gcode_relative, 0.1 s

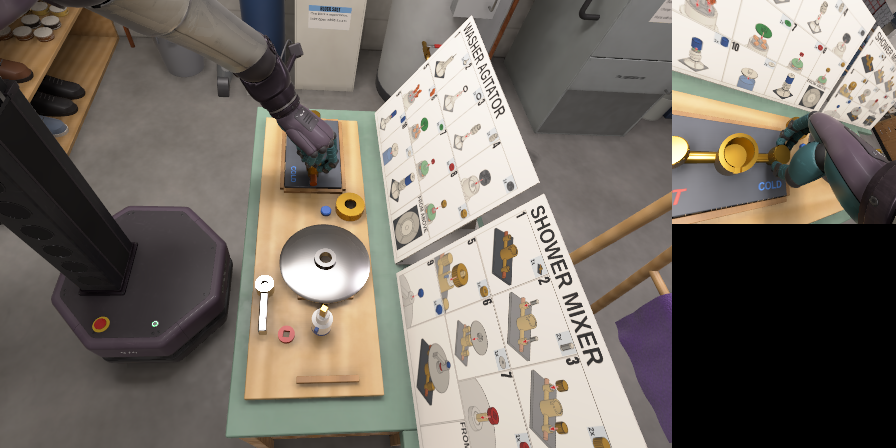R 536 -42 68, 0 2 -100, 89 -45 0, 23, tips 15 27 124, 23 65 125, 5 65 124, -10 41 56, -22 42 51. Base. Camera 506 -571 668, 10 53 -84, 100 -4 9

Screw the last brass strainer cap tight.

G91 G1 X-0.4 Y0.1 Z-0.2 A0.2 B0.0 C-11.3 S8.0
